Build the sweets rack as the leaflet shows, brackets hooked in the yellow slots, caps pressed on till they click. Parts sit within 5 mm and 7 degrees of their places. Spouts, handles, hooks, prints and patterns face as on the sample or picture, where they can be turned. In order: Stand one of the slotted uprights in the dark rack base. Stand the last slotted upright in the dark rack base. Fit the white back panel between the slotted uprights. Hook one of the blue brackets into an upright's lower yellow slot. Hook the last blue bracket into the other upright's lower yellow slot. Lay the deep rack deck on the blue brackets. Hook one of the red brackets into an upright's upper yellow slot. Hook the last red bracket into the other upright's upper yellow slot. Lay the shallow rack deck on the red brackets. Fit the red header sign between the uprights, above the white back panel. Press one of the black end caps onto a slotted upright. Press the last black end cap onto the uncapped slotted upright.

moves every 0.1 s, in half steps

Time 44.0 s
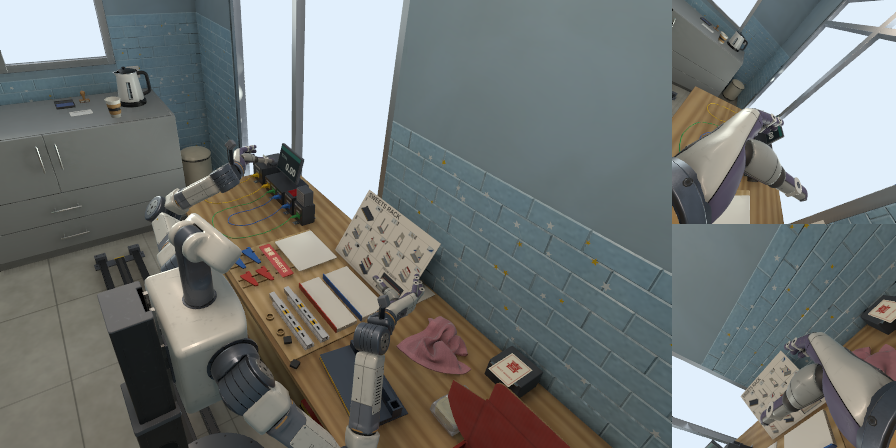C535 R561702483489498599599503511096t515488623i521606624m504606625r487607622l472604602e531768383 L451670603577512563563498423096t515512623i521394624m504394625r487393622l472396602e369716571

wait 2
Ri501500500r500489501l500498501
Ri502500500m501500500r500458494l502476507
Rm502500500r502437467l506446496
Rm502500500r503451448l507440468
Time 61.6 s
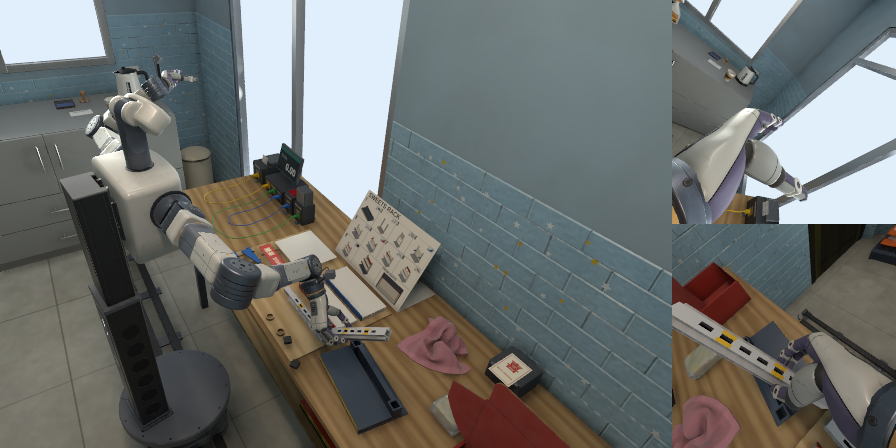C535 R529748472578562500469539413029t515524624i524568625m505568625r490542556l478542551e459671439 L362638705567512573574498432096t515512623i521394624m504394625r487393622l472396602e285684662

R553480440485480466500
R551480442485480466500
R552482444487480468500
R552484444487480468500
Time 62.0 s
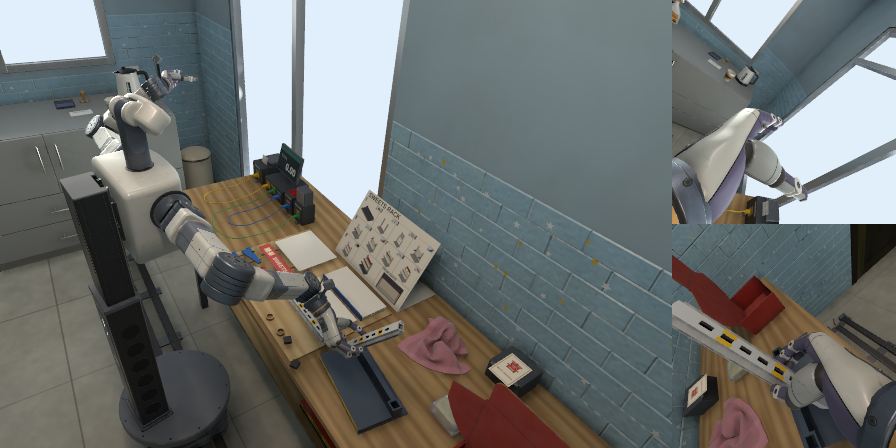C535 R540743461590543507491535407029t515524624i524568625m505568625r490542556l478542551e455666437 L362638705567512573574498432096t515512623i521394624m504394625r487393622l472396602e285684662

R551484442485478468500
R550484445485478468500
R548484447485478468500
R547484449485478468500
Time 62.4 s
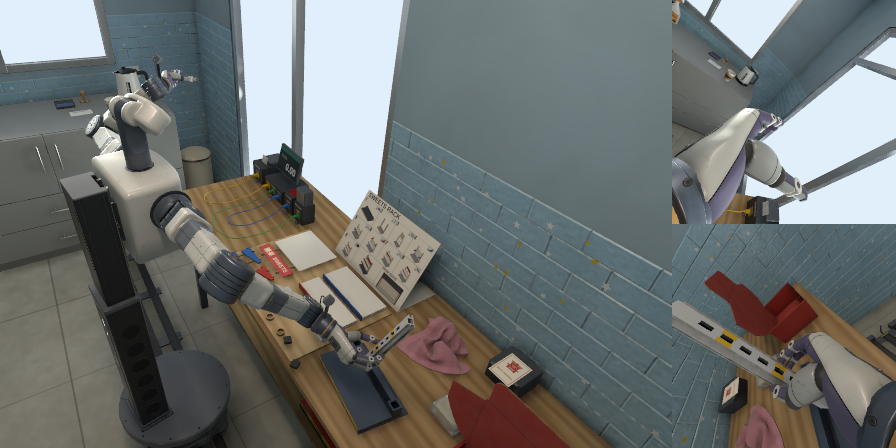C535 R550739451595524518512524404029t515524624i524568625m505568625r490542556l478542551e455665437 L362638705567512573574498432096t515512623i521394624m504394625r487393622l472396602e285684662

R547486449486476470500
R548486449486476470500
R548486449486474470500
R545494452486476472500
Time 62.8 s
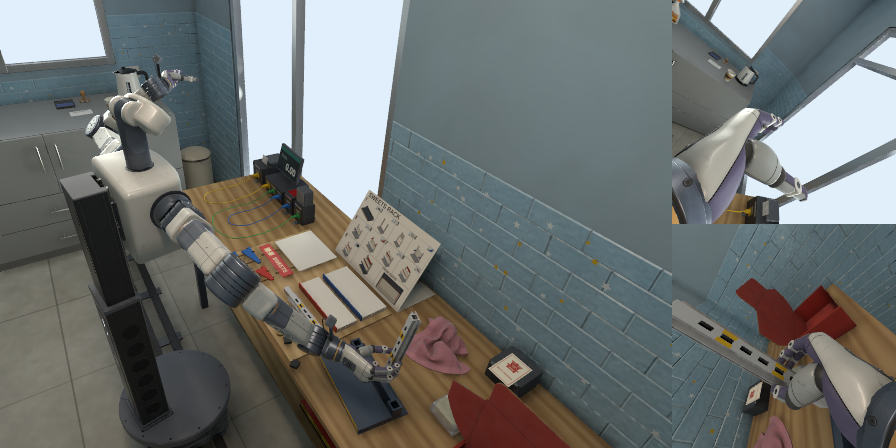C535 R560736441594508533533509406029t515524624i524568625m505569625r490542556l478542551e457669438 L362638705567512573574498432096t515512623i521394624m504394625r487393622l472396602e285684662

R538508457487478476500
R528526469490484482500
R515540485
R504536497499498496500
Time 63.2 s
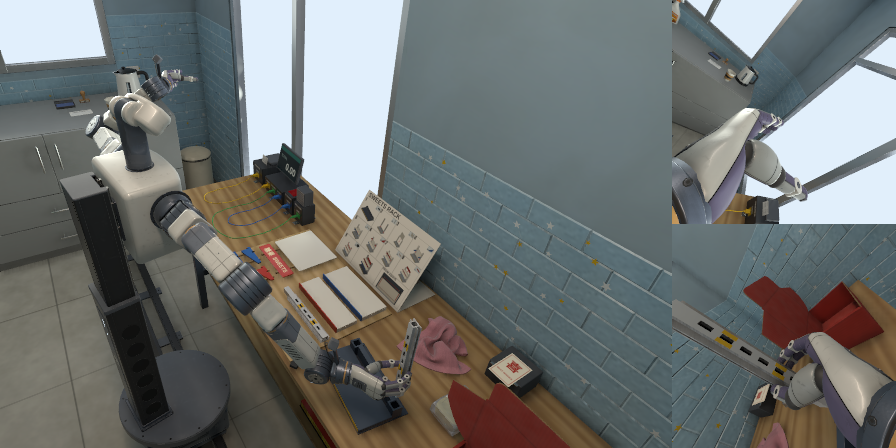C535 R564741436591501542542500409029t514524624i524568625m505569625r490542556l478542551e463678442 L362638705567513573574498432096t515512623i521394624m504394625r487393622l472396602e285684662

R500518500
hold
hold
Rt506540483r500501500
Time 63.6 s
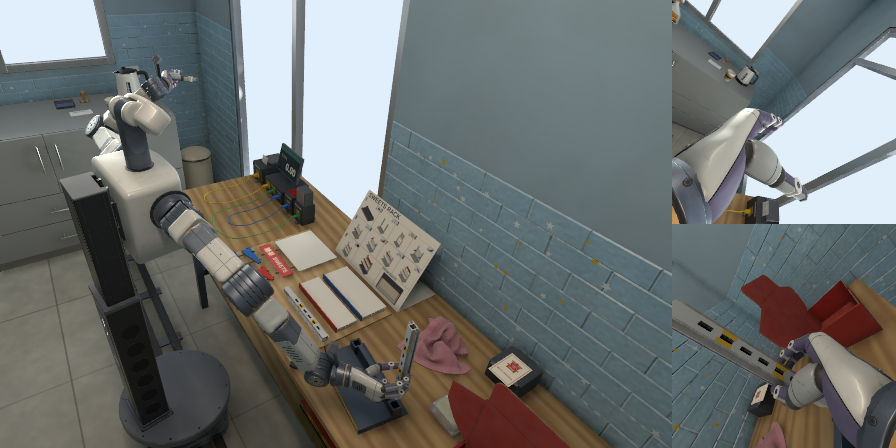C535 R564743436591500542542500409029t514524624i524568625m505569625r490542556l478542551e464680443 L362638705567512573574498432096t515512623i521394624m504394625r487393622l472396602e285684662

R500500500
R498504500
R498508500502498500500
R498510500
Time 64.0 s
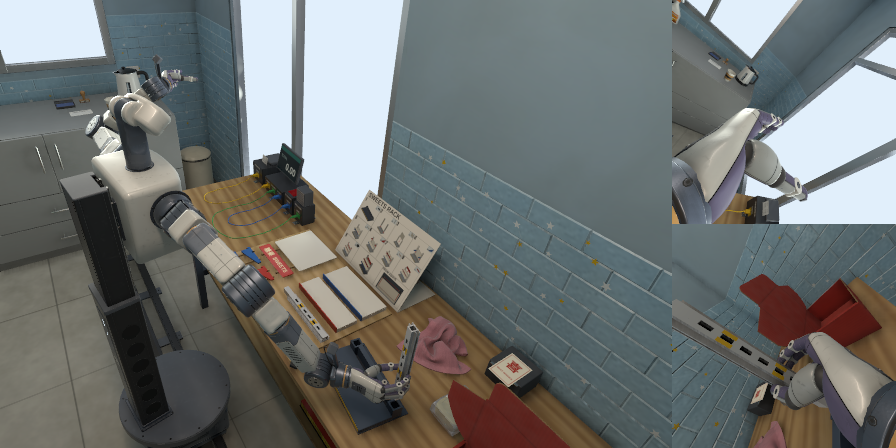C535 R564744436590500543543501410029t515524624i524568625m505569625r490543556l478542551e465681443 L362638705567512573574498432096t515512623i521394624m504394625r487393622l472396602e285684662

R498512500502496500500
R498512500
R500512500t507540482i497478492
R500510500
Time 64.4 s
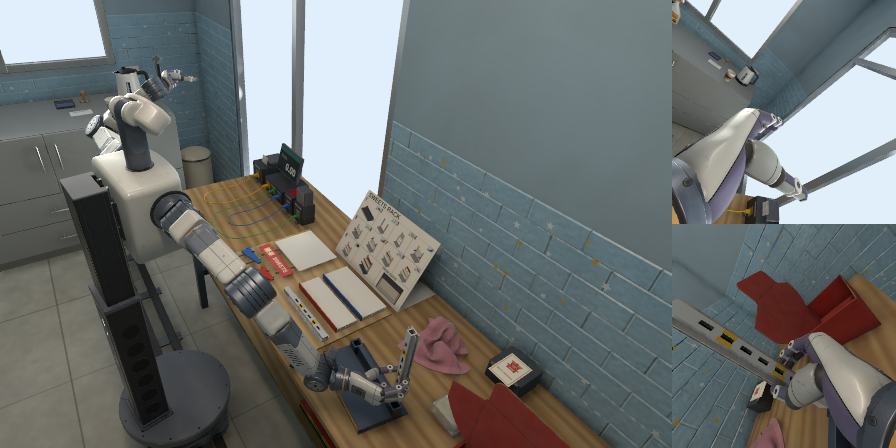C535 R564747436590499544544501410029t515524624i524568625m505568625r490543556l478542551e466683444 L362638705567512573574498432096t515512623i521394624m504394625r487393622l472396602e285684662

R498510502
R498510500
R500510500
R500510500
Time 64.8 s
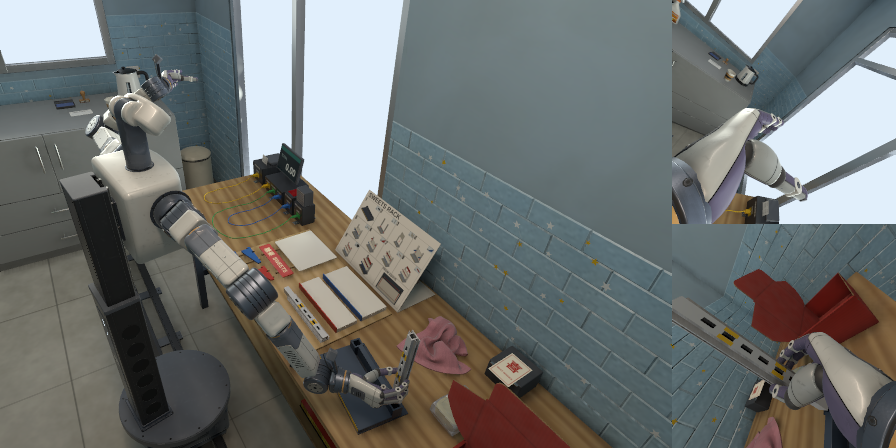C535 R564749436590499544544501410029t517524624i524568625m505568625r490543556l478542551e466685445 L362638705567512573574498432096t515512623i521394624m504394625r487393622l472396602e285684662

R500512500t504540483
R498512500
R500510500
R500510500
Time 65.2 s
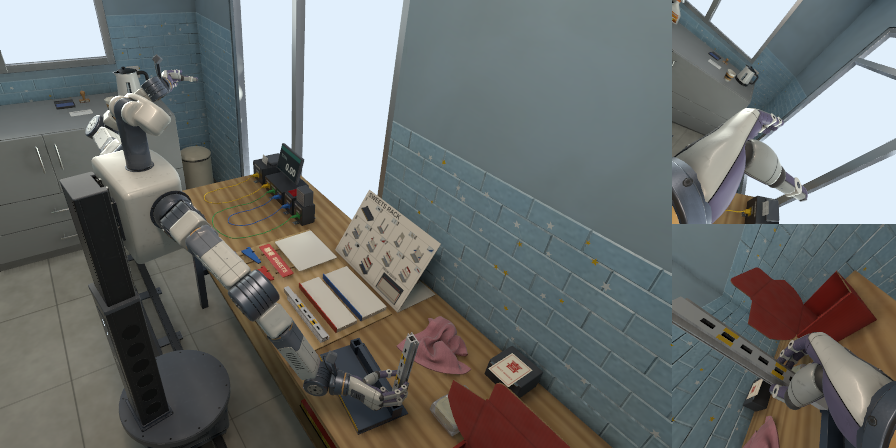C535 R564751436590499544544501410029t516524624i524568625m505568625r490543556l478542551e467687446 L362638705567512573574498432096t515512623i521394624m504394625r487393622l472396602e285684662

R500510500
R498512500
R498510500
R500510500
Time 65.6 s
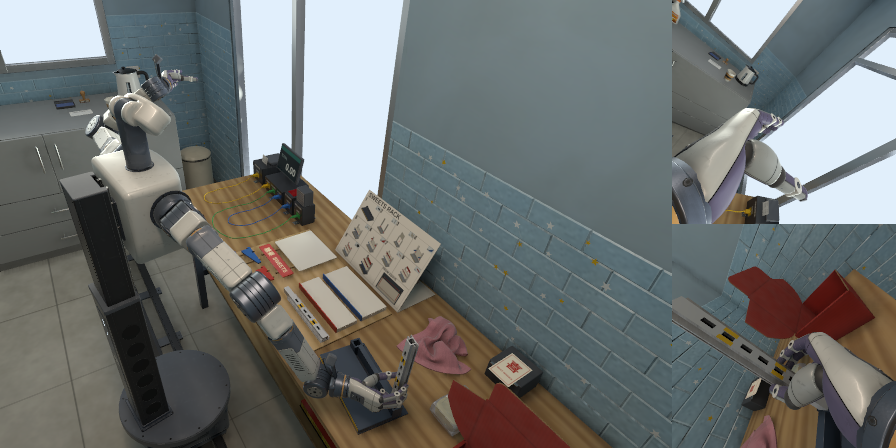C535 R564753436590499544544501410029t517524624i524568625m505568625r490543556l478542551e468689447 L362638705567512573574498432096t515512623i521394624m504394625r487393622l472396602e285684662

R500514502
R500518502
R498520502500498502500
R500500502500500502500t500540483m500481492
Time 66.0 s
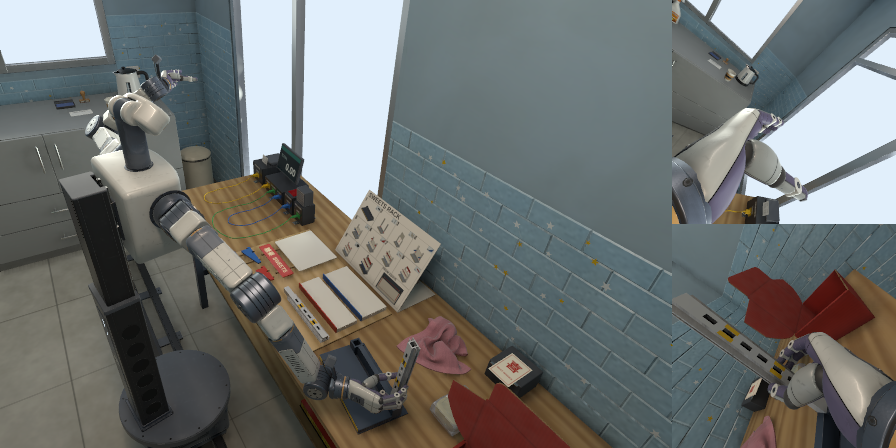C535 R564754436590498544544501410028t519524624i525569625m506567625r490543556l478542551e468691448 L361638705567512573574498432096t515512623i521394624m504394625r487393622l472396602e285684662

R500498502
hold
hold
hold
